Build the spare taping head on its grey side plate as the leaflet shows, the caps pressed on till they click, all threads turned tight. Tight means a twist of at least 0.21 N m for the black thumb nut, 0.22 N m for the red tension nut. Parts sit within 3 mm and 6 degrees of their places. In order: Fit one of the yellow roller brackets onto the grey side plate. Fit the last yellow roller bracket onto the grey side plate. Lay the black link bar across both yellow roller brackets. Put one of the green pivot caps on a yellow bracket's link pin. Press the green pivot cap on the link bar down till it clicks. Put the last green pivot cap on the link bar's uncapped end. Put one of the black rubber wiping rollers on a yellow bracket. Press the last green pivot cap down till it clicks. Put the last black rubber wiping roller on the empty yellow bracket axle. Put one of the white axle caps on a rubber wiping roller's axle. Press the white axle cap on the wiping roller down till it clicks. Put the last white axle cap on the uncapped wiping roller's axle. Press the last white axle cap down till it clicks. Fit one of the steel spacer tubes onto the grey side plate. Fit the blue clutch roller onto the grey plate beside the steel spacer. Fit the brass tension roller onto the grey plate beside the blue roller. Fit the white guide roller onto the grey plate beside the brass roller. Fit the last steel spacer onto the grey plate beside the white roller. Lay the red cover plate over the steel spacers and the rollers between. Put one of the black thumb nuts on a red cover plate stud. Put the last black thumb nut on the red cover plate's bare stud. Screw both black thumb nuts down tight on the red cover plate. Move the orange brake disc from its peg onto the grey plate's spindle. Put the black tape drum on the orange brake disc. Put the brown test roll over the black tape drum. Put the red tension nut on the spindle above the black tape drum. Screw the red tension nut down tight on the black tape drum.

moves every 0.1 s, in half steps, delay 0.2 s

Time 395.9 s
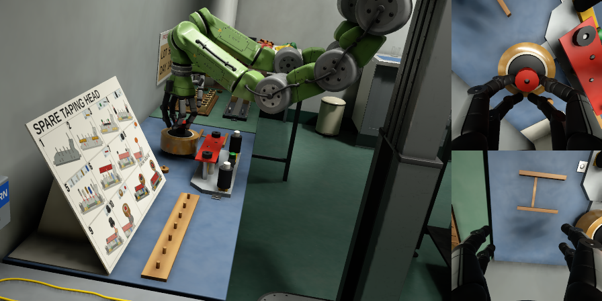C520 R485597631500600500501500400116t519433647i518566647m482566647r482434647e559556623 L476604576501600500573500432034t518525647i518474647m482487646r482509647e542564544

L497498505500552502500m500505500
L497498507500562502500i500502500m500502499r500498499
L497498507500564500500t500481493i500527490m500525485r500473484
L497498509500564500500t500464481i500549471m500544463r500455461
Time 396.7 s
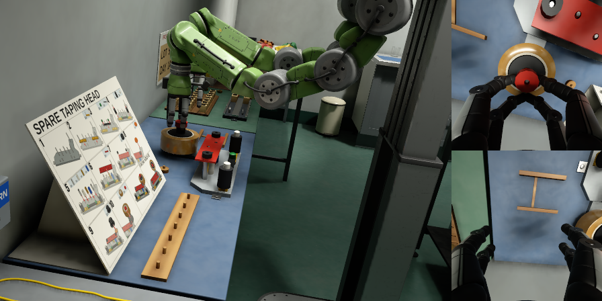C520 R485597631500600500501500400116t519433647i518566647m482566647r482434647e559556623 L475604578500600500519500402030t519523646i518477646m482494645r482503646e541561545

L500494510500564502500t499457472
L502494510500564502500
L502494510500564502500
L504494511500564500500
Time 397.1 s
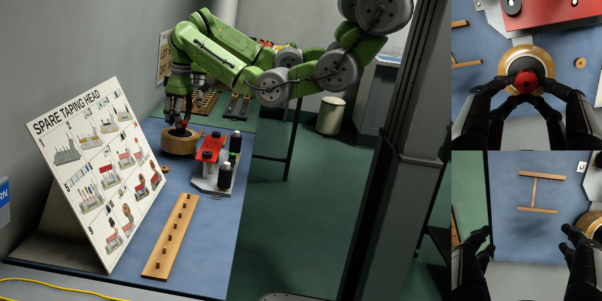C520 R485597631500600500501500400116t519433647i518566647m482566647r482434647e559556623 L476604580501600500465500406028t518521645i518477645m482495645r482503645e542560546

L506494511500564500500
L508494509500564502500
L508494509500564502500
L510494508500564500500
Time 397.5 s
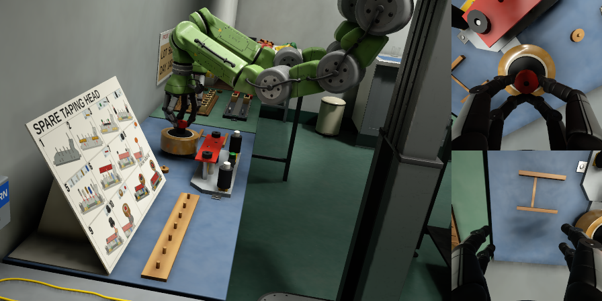C520 R485597631500600500501500400116t519433647i518566647m482566647r482434647e559556623 L476604582501600500425501434028t518521645i518477645m482495645r482503645e542559546

L512494508500564500500
L512494508502564500500
L513494506502564500500
L513494506500564502500
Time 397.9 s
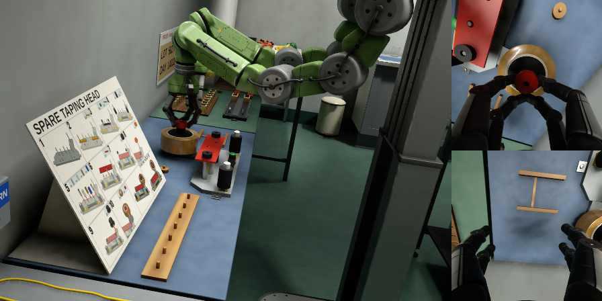C520 R485597631500600500501500400116t519433647i518566647m482566647r482434647e559556623 L478604583500600500403500476028t518521645i518477645m482495645r482503645e544558546

L513494506500560502500
L511494504500538500500
hold
hold
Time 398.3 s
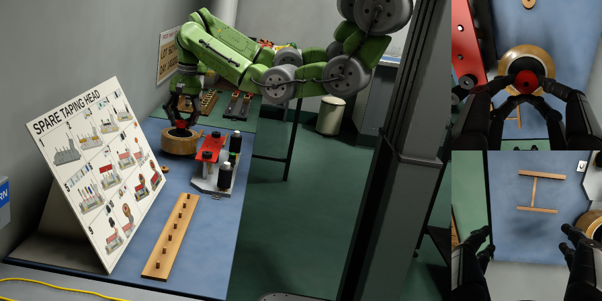C520 R485597631500600500501500400116t519433647i518566647m482566647r482434647e559556623 L480604583500600500403500523027t519521645i518477645m482495645r482503645e546557546

hold
Lt500476490i500535483m500532479r500467477
Lt500499500i500501500m500501500r500499500
Lt500501500i500499500m500499500r500501500
L505496505500498500500t500501500i500499500r500501500
Lt500501499i500499500m500499499r500501499
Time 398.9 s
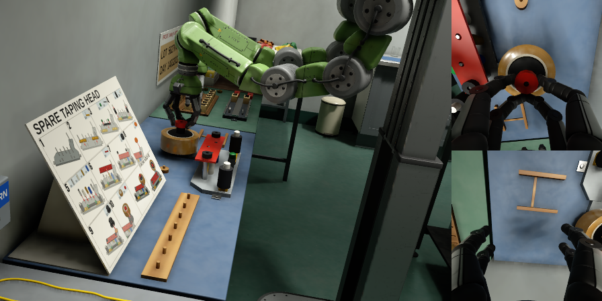C520 R485597631500600500501500400116t519433647i518566647m482566647r482434647e559556623 L480604583500600500404500529029t519522645i518477646m482494645r482504646e546557546

Lt500501499i500499499m500499499r500501499
L504498501500494500500t499509500i500492500m500488500r500512500
L502498500500492500500t499513501i500489500m500480501r500519500
L502500498500490500500i500491500m500481501r500522500
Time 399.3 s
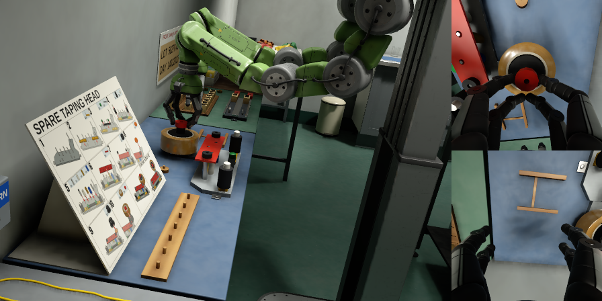C520 R485597631500600500501500400116t519433647i518566647m482566647r482434647e559556623 L480604584500600500404500529035t519525645i518474646m482491645r482506646e546557546

L501500496500490500500t500503501i500498500m500487501r500516500
L500498498500490502500t500497500i500502500
L500498498500490502500t500495500i500505500
L500498500500490500500t500495500
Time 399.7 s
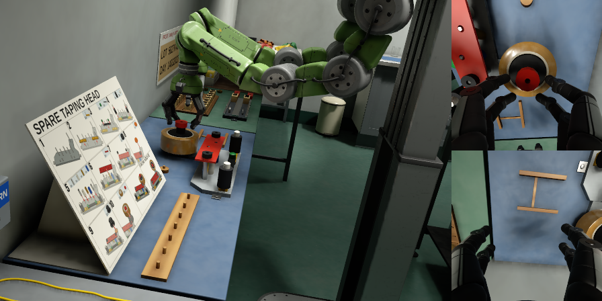C520 R485597631500600500501500400116t519433647i518566647m482566647r482434647e559556623 L480604584501600500402501522057t518537646i518465646m482472646r482527646e546557546

L500498500500492500500m500499500
L502498498500492500500
L502498498502492500500
L502498498502494500500
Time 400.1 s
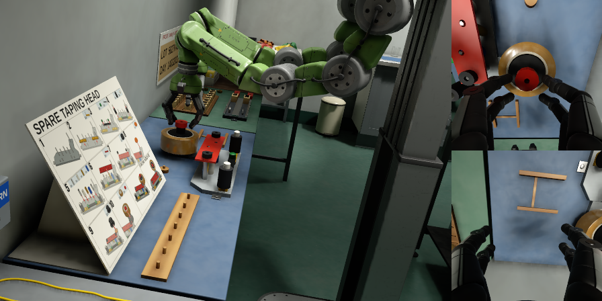C520 R485597631500600500501500400116t519433647i518566647m482566647r482434647e559556623 L480604584500600500401500515047t518532646i518469646m482470646r482530646e545557546

hold
hold
L502498500t500496500i500504500m500505500r500496500
L502498500500502500500
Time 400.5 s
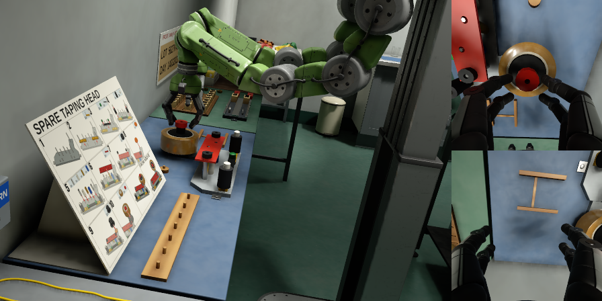C520 R485597631500600500501500400116t519433647i518566647m482566647r482434647e559556623 L480604584500600500401500511046t518531646i518469646m482470646r482530646e545557546

Lt500496500r500496500
Lt500496500i500504500m500505500r500496500
Lt500496500i500504500m500505500r500496500
Lt500496500r500496500
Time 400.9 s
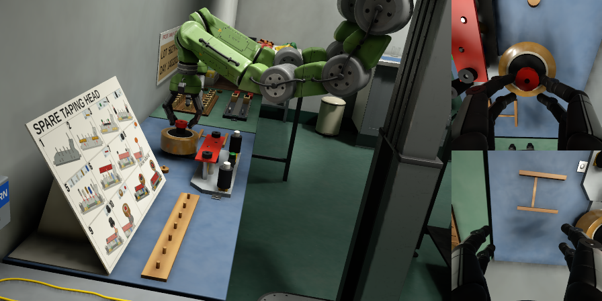C520 R485597631500600500501500400116t519433647i518566647m482566647r482434647e559556623 L480604584501600500401501512038t518527646i518473646m482474646r482526646e545557546

Lt500501500i500499500m500505500r500496500
Lm500505500r500496500
Lr500496500
Lm500505500r500496500
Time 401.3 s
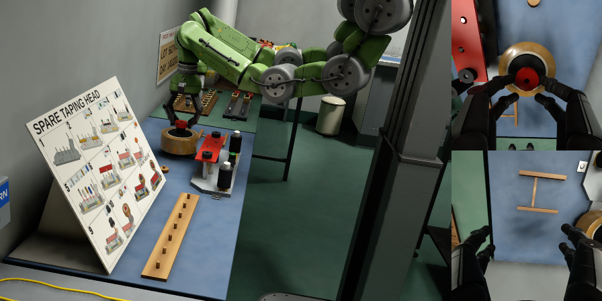C520 R485597631500600500501500400116t519433647i518566647m482566647r482434647e559556623 L480604584501600500401500512035t518525647i518474646m482479646r482522646e545557546

Lm500505500r500496500
Lr500496500
Lm500505500r500496500
Lm500505500r500496500
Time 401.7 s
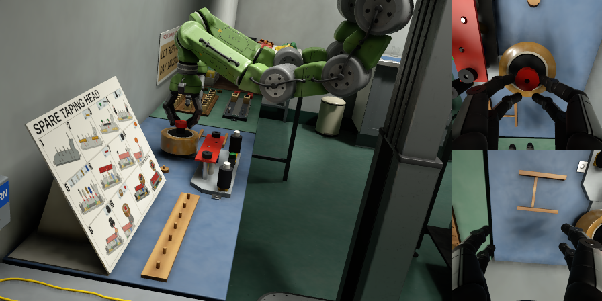C520 R485597631500600500501500400116t519433647i518566647m482566647r482434647e559556623 L480604584501600500401501512037t518527646i518473646m482485646r482517646e545557546

Lm500505500r500496500
Lm500505500r500496500
Lm500505500r500496500
L502498498500504500500m500505500r500496500
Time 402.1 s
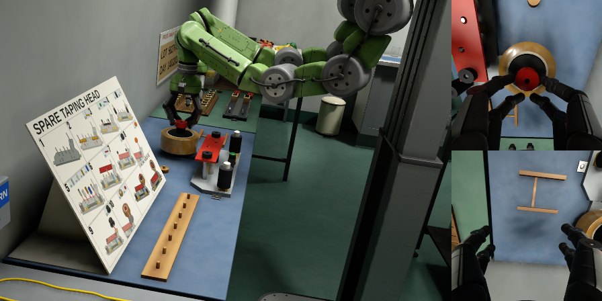C520 R485597631500600500501500400116t519433647i518566647m482566647r482434647e559556623 L480604584501600500401501512037t518527646i518473646m482490647r482513646e545557546

L506498497500518500500r500496500
L508498499500532502500r500496500
L506498499500524502500r500495500
Lt500499500i500501500m500502499r500499499
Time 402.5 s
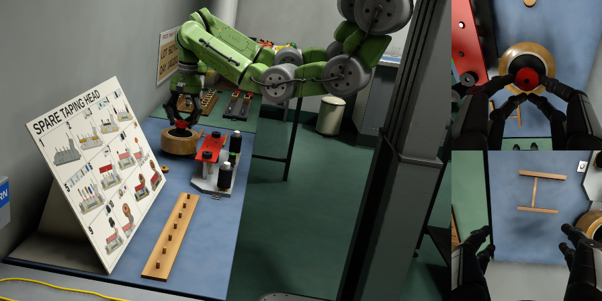C520 R485597631500600500501500400116t519433647i518566647m482566647r482434647e559556623 L480604584501600500402500521038t518527646i518473646m482495647r482509647e545557546

Lt500481494i500527491m500527484r500475486
Lt500464482i500549472m500546461r500456463
L504500497500504500500t500455471i500558454m500552441r500448444
L506498497500526500500i500557455m500551442r500449445
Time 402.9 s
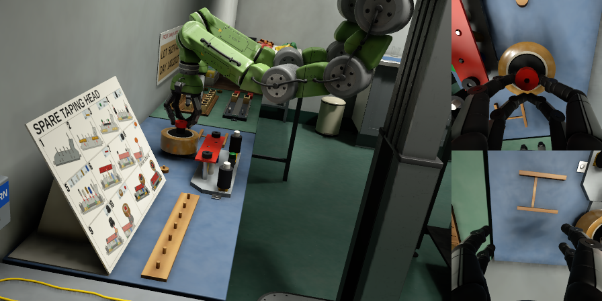C520 R485597631500600500501500400116t519433647i518566647m482566647r482434647e559556623 L480604584500600500404500528032t518524646i518476646m482497646r482507646e546557546

L510498496500546500500t501457472m500551442r500448445
L511498494500556500500r500449446
L511496492500558500500
L510496490500558500500
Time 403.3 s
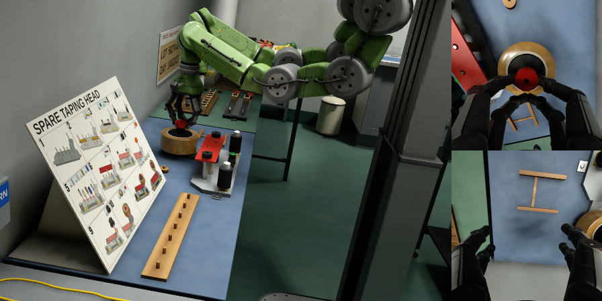C520 R485597631500600500501500400116t519433647i518566647m482566647r482434647e559556623 L481604583500600500413500549028t519521645i518477645m482498645r482506645e547557545

L508498490500554500500
L505498493500534502500
L503496495500514502500
hold
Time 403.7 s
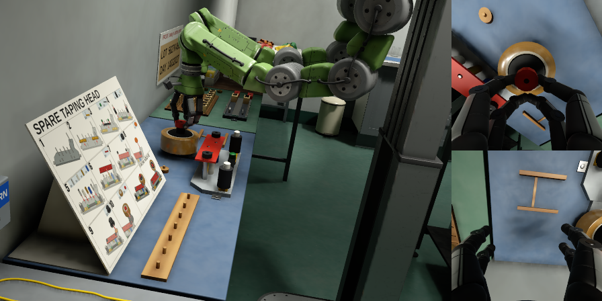C520 R485597632500600500501500400116t519433647i518566647m482566647r482434647e559556623 L483604582501600500439500579028t520521644i518477645m482498645r482506645e548556544

hold
L505496495500524500500
L507496493500542500500
L505498493500532500500
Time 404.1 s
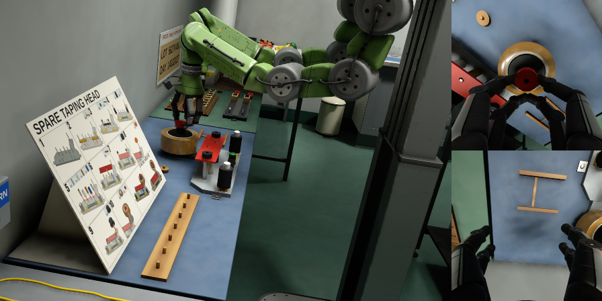C520 R485597632500600500501500400116t519433647i518566647m482566647r482434647e559556623 L483604582500600500443500582028t520521644i518477645m482498645r482506645e549556544

hold
L502496498500504502500
hold
Lt498459473i501556455
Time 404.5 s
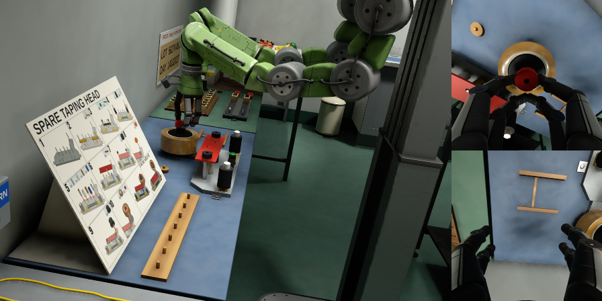C520 R485597631500600500501500400116t519433647i518566647m482566647r482434647e559556623 L483604581501600500459500591028t520521644i518478645m482498645r482506645e549555544

Li501556455
Lt498459474i501556455
Li502556455
Li502556455
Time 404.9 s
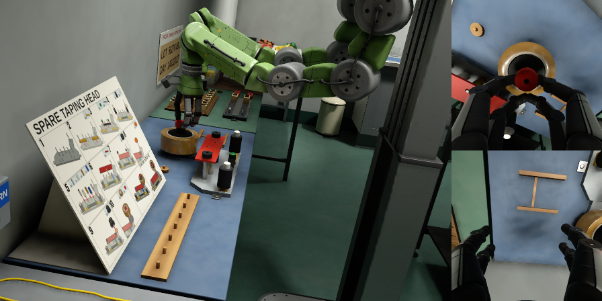C520 R485597631500600500501500400116t519433647i518566647m482566647r482434647e559556623 L483604581500600500458500591028t519521644i518477645m482498645r482506645e549555544

L502494498i502556455
Li502556455
Li502556455
Li502556455
Lt499477490i501535483m500534476r500467478
Lt501500500i500501500m500501500r500499500
L504496497500500500500t500501500i500499500m500499500r500501500
Lt500501500i500499500m500499500
Lt499501499i500499499m500499499r500501499
Lt500501499i500498499m500499499r500501499
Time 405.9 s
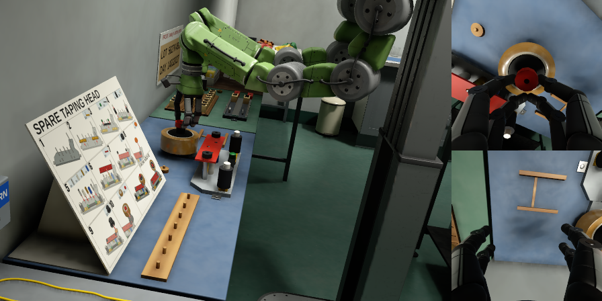C520 R485597631500600500501500400116t519433647i518566647m482566647r482434647e559556623 L483603581500600500458500591032t520524645i518476646m482496647r482508646e549555544

L502488498500502500500t500509500i500491500m500488499r500512500
L502468498t500518501i500485501m500477500r500524501
L504454489t499517502i500485501m500470501r500526501
L505452471t499510501i500491501r500520501
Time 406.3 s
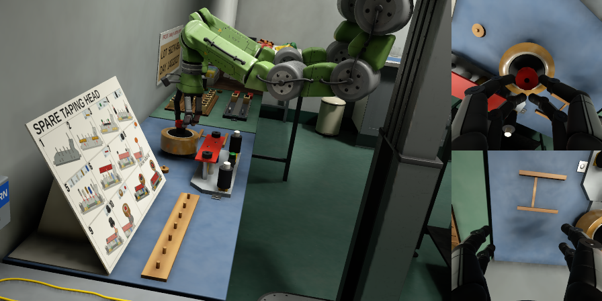C520 R485597631500600500501500400116t519433647i518566647m482566647r482434647e559556623 L483602581501600500459500591038t519527645i518473645m482493646r482511645e549554544

L508460444t500501500i500497500m500486500r500510500
L511468413t500497500i500502500
L512478396t500496500
L511484390r500501500
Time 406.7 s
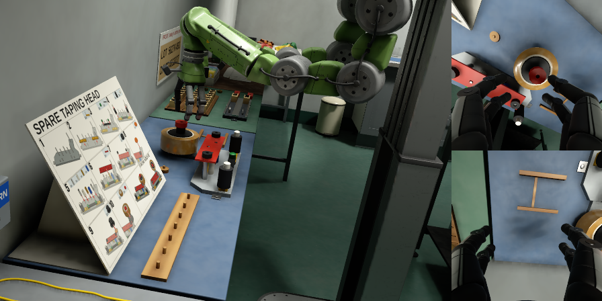C520 R485597632500600500501500400116t519433647i518566647m482566647r482434647e559556623 L484592573500600500459500591066t518542646i518460646m482464647r482537647e550550541

L513490388
L513492388498502500500
L511494390
L511496390
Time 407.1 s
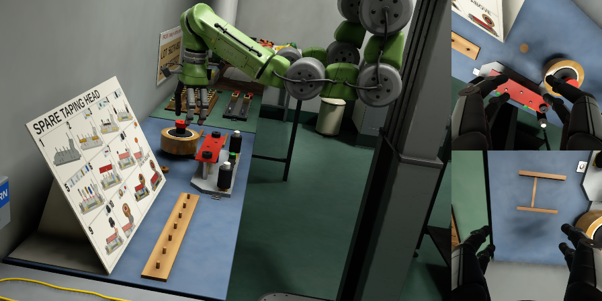C520 R485597631500600500501500400116t519433647i518566647m482566647r482434647e559556623 L486589549500600501459499591061t518539646i518461646m482462646r482538647e557549530

L512502392
L512506396e509508470
L511510413e506514477
Re500494500 L509516437e501516484
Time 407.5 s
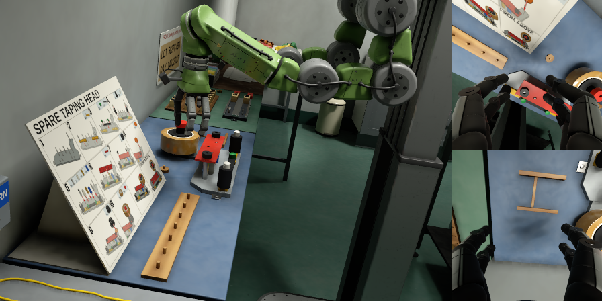C520 R485597631500600500501500400116t519433647i518566647m482566647r482434647e559556623 L488589525500600501460499592061t518538646i518462646m482462646r482538647e562548522

L506514464
hold
hold
hold
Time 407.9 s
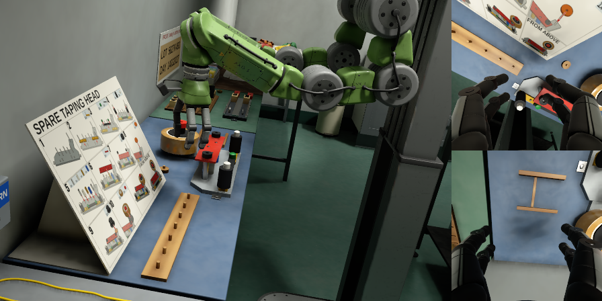C520 R485597631500600500501500400116t519433647i518566647m482566647r482434647e559555623 L489592513500600501460499592061t518538646i518462646m482462646r482538647e563551518

hold
L502500500
L502502502
hold
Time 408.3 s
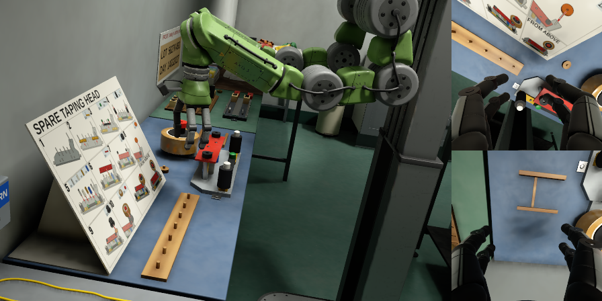C520 R485597631500600500501500400116t519433647i518566647m482566647r482434647e559555623 L489592514500600500460500592061t518538646i518462646m482462646r482538647e563552518

hold
hold
L502498500
hold
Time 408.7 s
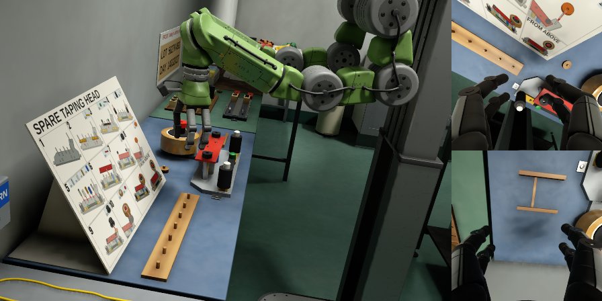C520 R485597631500600500501500400116t519433647i518566647m482566647r482434647e559555623 L489592514500600500460500592061t518538646i518462646m482462646r482538647e563552518

hold
hold
hold
hold
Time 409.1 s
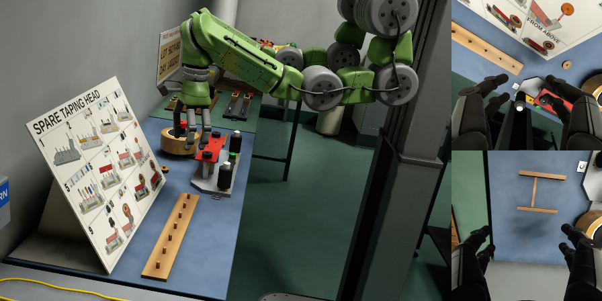C520 R485597631500600500501500400116t519433647i518566647m482566647r482434647e559555623 L489592514500600500460500592061t518538646i518462646m482462646r482538647e563552518

hold
hold
hold
hold
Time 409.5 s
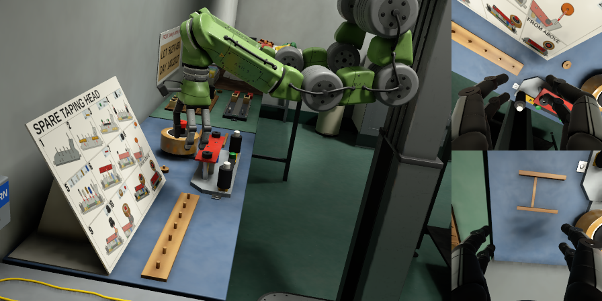C520 R485597631500600500501500400116t519433647i518566647m482566647r482434647e559555623 L489592514500600500460500592061t518538646i518462646m482462646r482538647e563552518

done
